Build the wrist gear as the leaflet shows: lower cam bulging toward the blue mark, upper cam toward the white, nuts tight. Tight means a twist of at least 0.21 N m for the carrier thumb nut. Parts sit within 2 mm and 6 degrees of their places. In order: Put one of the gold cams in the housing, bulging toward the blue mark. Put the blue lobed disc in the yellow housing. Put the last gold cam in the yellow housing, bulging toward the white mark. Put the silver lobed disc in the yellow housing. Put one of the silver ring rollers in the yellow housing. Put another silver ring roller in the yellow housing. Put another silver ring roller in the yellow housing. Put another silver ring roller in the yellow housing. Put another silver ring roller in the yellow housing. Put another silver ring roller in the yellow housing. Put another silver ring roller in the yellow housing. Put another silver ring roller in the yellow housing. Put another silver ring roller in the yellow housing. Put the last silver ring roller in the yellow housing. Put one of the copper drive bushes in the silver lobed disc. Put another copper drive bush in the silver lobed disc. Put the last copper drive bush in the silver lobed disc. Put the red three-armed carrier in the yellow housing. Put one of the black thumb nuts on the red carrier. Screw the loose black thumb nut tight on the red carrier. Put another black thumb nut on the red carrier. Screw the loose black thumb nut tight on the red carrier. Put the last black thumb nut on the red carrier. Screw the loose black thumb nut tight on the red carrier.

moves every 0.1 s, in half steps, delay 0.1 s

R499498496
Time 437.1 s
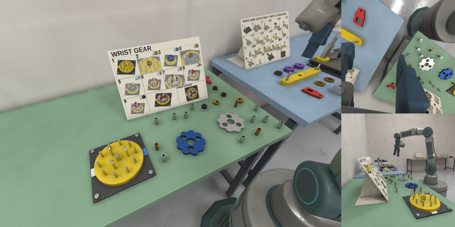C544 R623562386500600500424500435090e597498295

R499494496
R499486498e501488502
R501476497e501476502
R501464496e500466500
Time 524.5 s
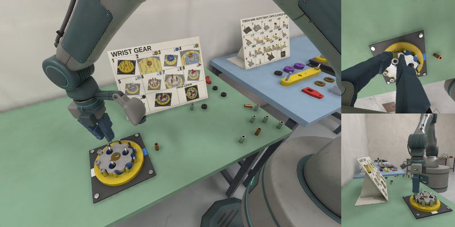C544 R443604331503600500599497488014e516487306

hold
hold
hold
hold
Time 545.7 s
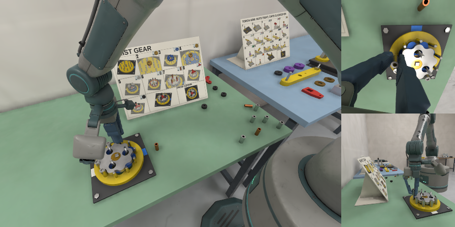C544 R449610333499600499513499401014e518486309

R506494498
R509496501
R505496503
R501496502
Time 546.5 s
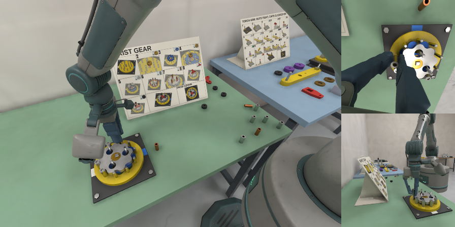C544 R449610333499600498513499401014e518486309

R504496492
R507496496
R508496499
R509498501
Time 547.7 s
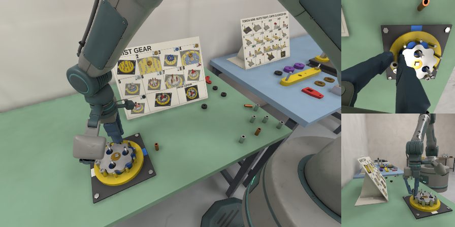C544 R449610333499600499513499401014e518486309

hold
R501504497
R503494497
R506494498
R509496501
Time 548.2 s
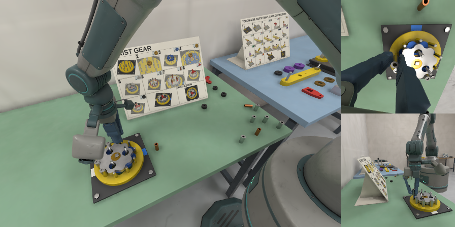C544 R449610333499600499513499401014e518485309

R506496504
R499496504
R496496501
R497498497
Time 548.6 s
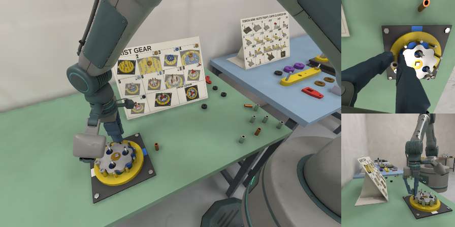C544 R449610334499600498513499401014e519485309

R498496494
R502496493
R504496492
R506498494
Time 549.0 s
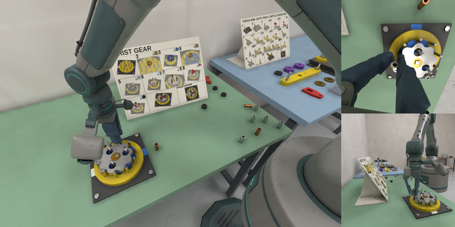C544 R449610333499600499513499401014e518485308

R510498499
R511496503
R508496506
R504498505
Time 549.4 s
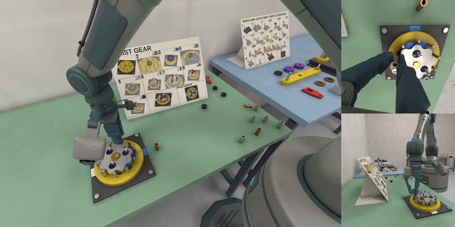C544 R450610333499600498513499401014e519485308

R499502503
R496504501
R498510501
R502514499
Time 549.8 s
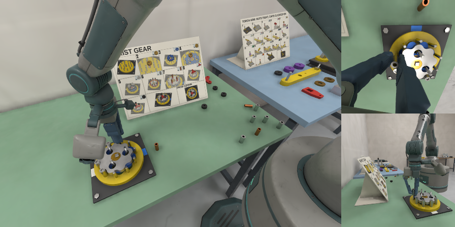C544 R449610333499600499513499401014e518485309

hold
hold
R501504497
R503494497
R506494498
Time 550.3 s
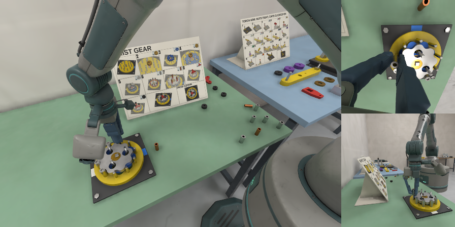C544 R449610333499600499513499401014e518486309

R511496501
R508496504
R499496504
R494496502
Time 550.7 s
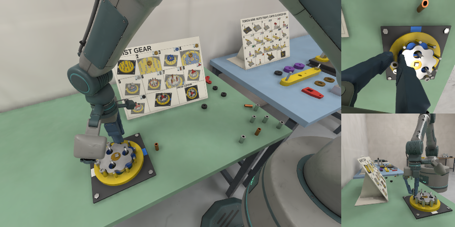C544 R450610333499600499513499401014e519485309

R495498497
R498498494
R501496491
R506496492
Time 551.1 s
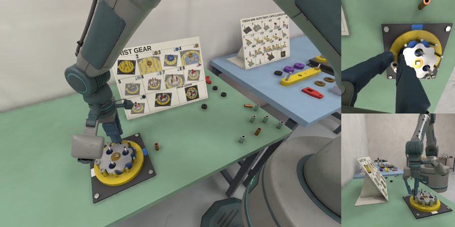C544 R448610333499600499513499401014e518486309

R509496495
R510498499
R509498501
R508496506
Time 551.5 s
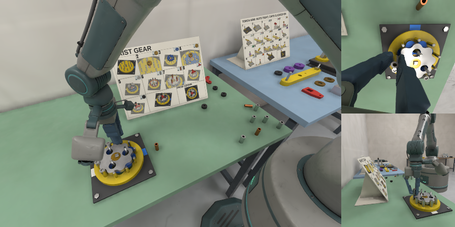C544 R449610332499600499513499401014e518485308

R504496507
R499500504
R496506501
R497510499
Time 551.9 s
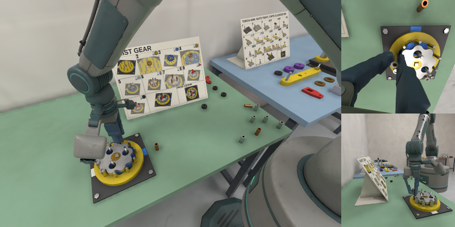C544 R450610333499600498513499401014e519485309

R501514497
hold
hold
R502504499500500500500
R502494499502500499500
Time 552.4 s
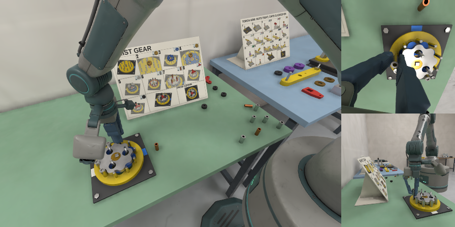C544 R449610333499600499513499401014e518486309

hold
R504494499503498501500
R506496498
R504500499500500500500
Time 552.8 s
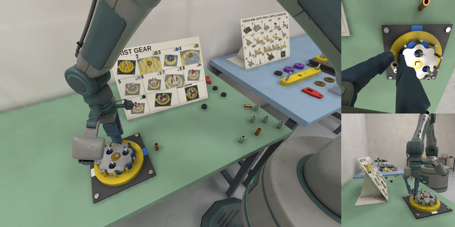C544 R449610333499600500513500401014e518485308

R504504499
R502506499
R504510499
R504514499
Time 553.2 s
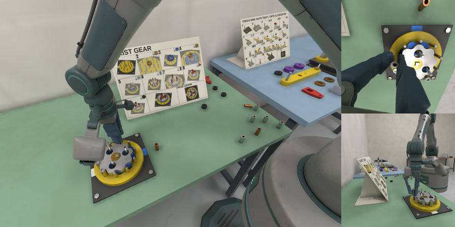C544 R449610333499600501513501401014e518485308

hold
hold
R502504499
R502496499
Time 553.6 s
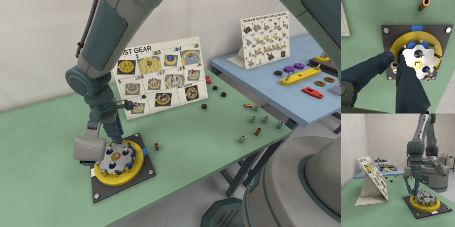C544 R449610333499600501513501401014e518485308

R502494499
R502494499
R504496499
R502500499
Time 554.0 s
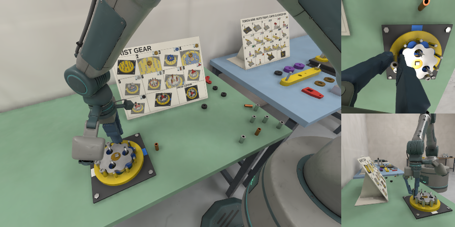C544 R449610333499600500513500401014e518485308

R502502499
R502504499
hold
hold
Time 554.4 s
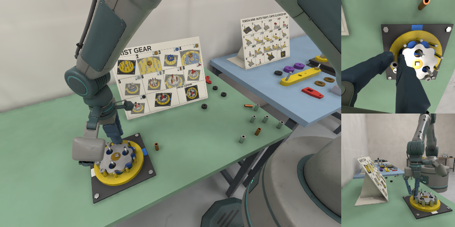C544 R449611333499600500513500401014e518485308

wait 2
R504500501
R504502501
R504504501
hold
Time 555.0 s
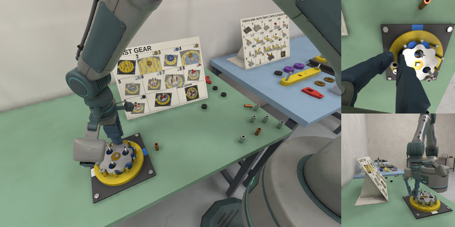C544 R449612333499600500513500401014e518486308

R504500501
hold
hold
R504498501500500500516
hold
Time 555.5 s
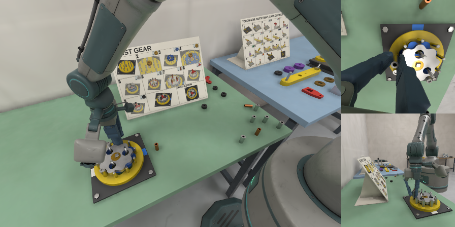C544 R449612333499600500513500401014e517486308

hold
hold
hold
hold
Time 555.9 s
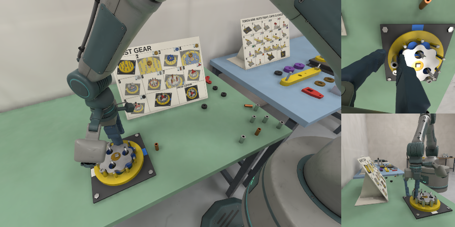C544 R449612333499600500513500401030e517486308

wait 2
R502482499
R504468499497500499500
R504472499
hold
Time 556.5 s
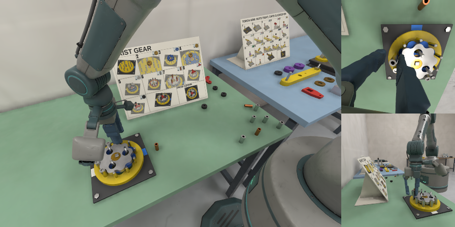C544 R449609333500600499513499401030e519485308

hold
hold
R503496501501500502479
hold
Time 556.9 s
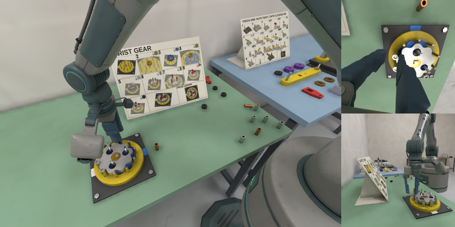C544 R449608333500600499513499401030e519484308

hold
R504498499
hold
hold
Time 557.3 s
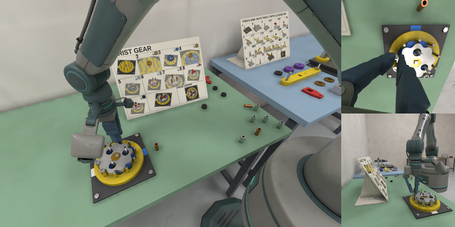C544 R449608333499600499513499401009e519484308

hold
R503496501
hold
R503500501
R503504501
R503508501
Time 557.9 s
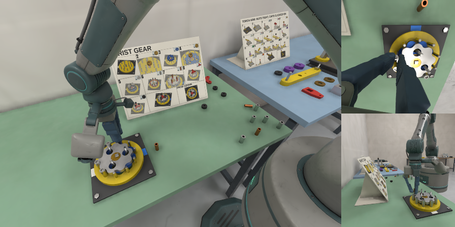C544 R449609333499600499513499401009e519484308

R502510499
R504512499
R504514499
R503514497
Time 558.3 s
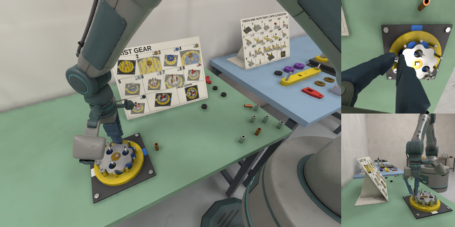C544 R449610333499600499513499401009e518485309

R503516497
hold
hold
R503516497499500498521
hold
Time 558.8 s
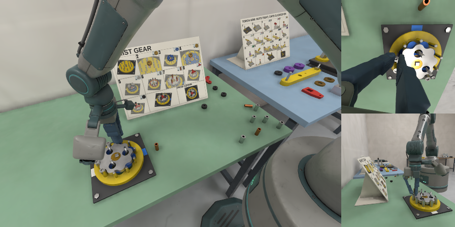C544 R449610333499600499513499401009e518486309

hold
hold
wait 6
R503504495
R503494495
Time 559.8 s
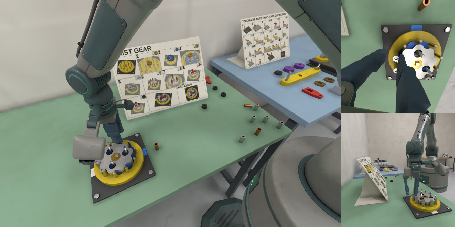C544 R449610333500600499513499401030e518486309

R503480495
R510468499501502502500
R540468508501514502500
R573474519500528500500
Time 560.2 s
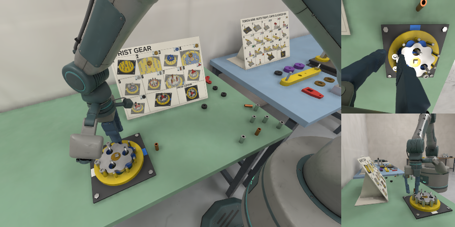C544 R449607333500600499513499401030e520483308

R601482528498544501500
R619490531500556500500
R628494533500566500500
R628496533499574498500
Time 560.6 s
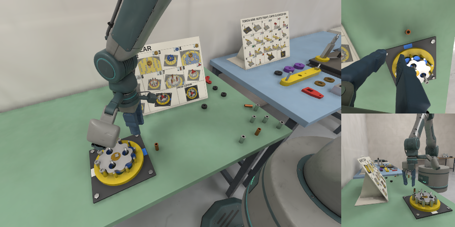C544 R469604338499600499481499402030e532473310

R626498533499582498500
R626500533501586497500
R628500533501588497500
R628502533501592497500
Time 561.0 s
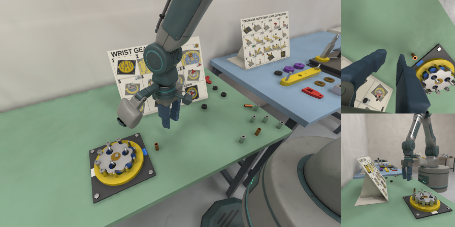C544 R497604345498600499429498430030e546464313

R626504533501592497500
R624504534501592497500
R624504534501592497500
R626504533501592497500
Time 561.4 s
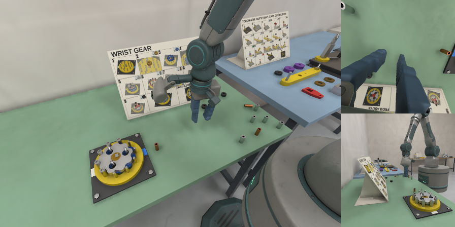C544 R524605352498600500400498492030e559459317

R628506533501588497500
R626508533501584497500
R626510533501578497500
R625512531501570497500
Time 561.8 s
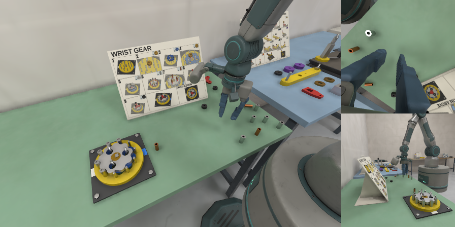C544 R552607359498600500417498556030e572457322

R617512530501560496500
R603514528501548496500
R581516522501534496500
R557516515501520497500
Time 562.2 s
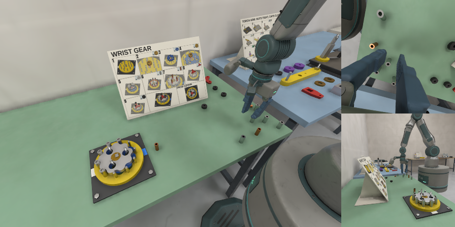C544 R577610365498600500452499587030e584458328

R528510508501510497500
R509502501
hold
hold
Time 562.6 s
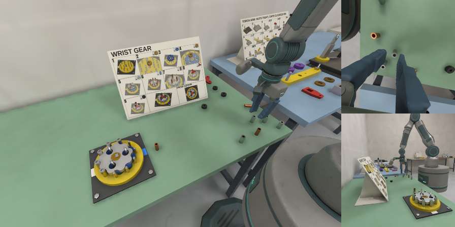C544 R584612367499600501461499592030e588460332

hold
hold
R497498499
R497498497
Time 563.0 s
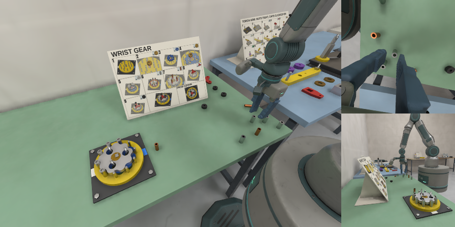C544 R584612367500600501461499592030e588460332

hold
hold
hold
R499522498
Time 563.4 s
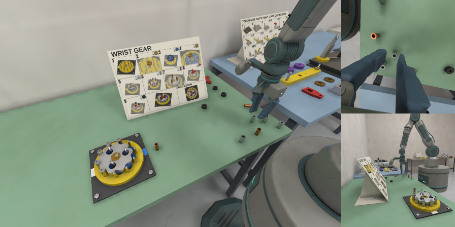C544 R584612367500600501461499592030e588460332

R499542496500498500500
R500538494
R501520491
R501508491
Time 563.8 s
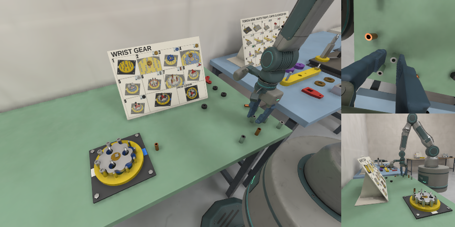C544 R584620367500600500460500592030e587464339

hold
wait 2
R501498497500500500480
hold
hold
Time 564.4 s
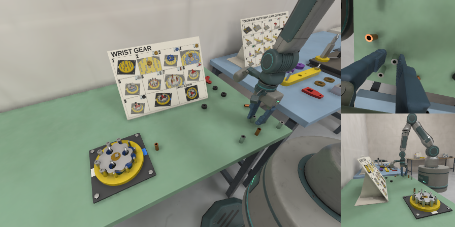C544 R584621366500600501460499592030e587465340

hold
hold
hold
R492490496500498500494
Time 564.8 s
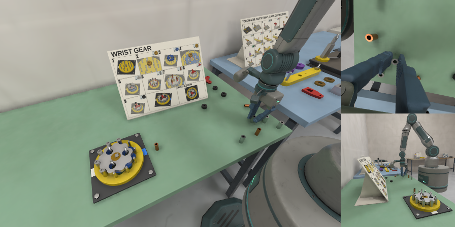C544 R584621366500600500460499592015e587465340

R479476492500494500500
R453466486500484500500
R423468476500472500500
R398472470500462500500
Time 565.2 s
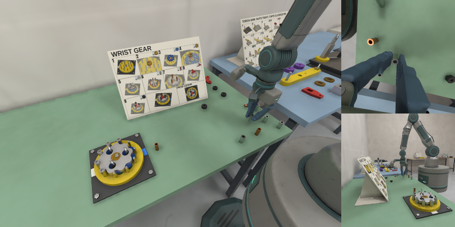C544 R579617365500600500454500589014e584462335

R382476466501450502500
R373476463499440504500
R372478461499434503500
R372480461499430503500
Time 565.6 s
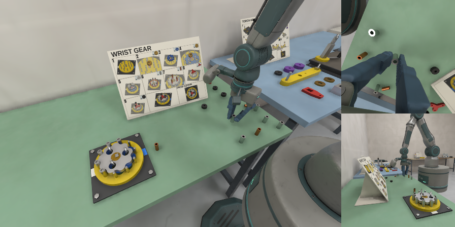C544 R555612359501600501426500567014e571460326

R372482461499428504500
R373484459497426505500
R373486459497422503500
R374486461497422503500
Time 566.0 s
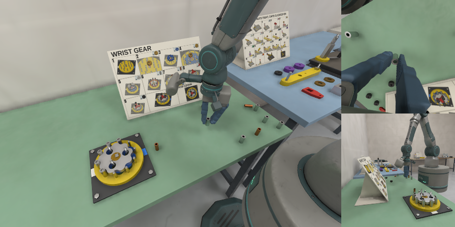C544 R527608351500600502402500519014e558460317

R375486462497424503500
R376486462499424503500
R376490462499426503500
R377490464497432503500
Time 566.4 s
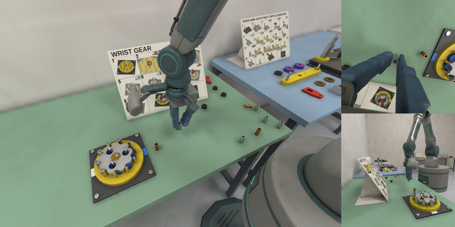C544 R500605343500600501408500462014e546464312

R377492464497438503500
R384494466499444503500
R393496469499454503500
R410502474499466503500
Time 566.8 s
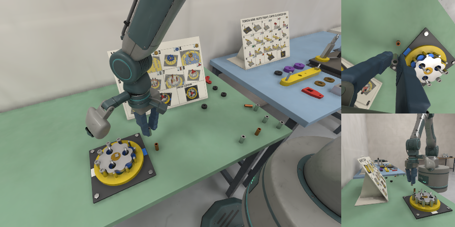C544 R473604335500600500436500424014e533471308

R433508481499476503500
R461508489499486503500
R486502496
hold
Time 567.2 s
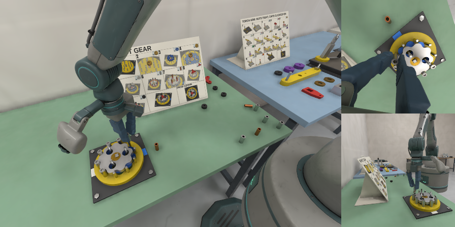C544 R458605331499600499452499413014e525478306

hold
hold
hold
hold
R505496503
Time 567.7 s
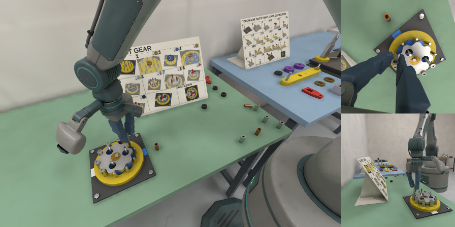C544 R457605331499600499452498412014e525478307

hold
hold
hold
R504502499500498500500
R504506499
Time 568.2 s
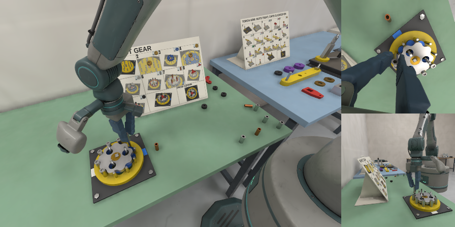C544 R457605331499600499452498412014e525478307

R504506501
R503506501
R503504501
R504504501
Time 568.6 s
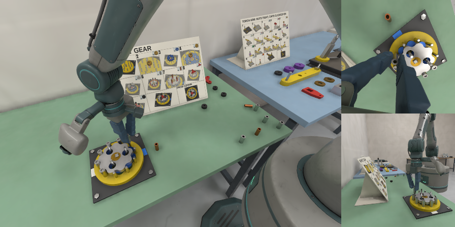C544 R457607331499600499452498412014e524479307

R504506501
R504508501
R504510501
R504512501
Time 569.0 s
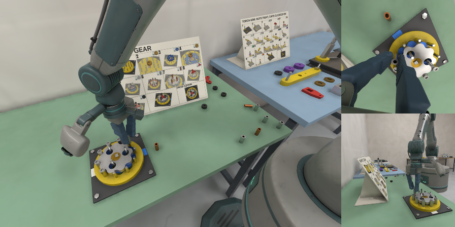C544 R457609331499600499453498412014e523479307

R504512501
R504512501
R504506499
hold
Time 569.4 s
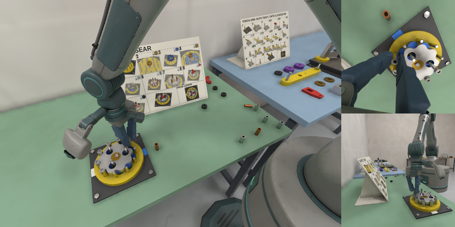C544 R457612331499600499453498412014e522481308

R504498499
hold
hold
R504498499500500500515
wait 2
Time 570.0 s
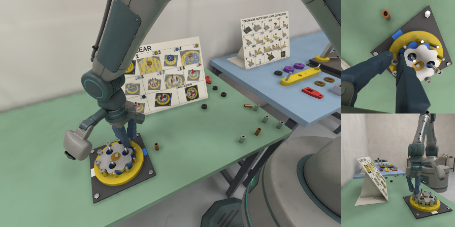C544 R457613331499600499452499412014e522481308

R502496499
hold
hold
hold
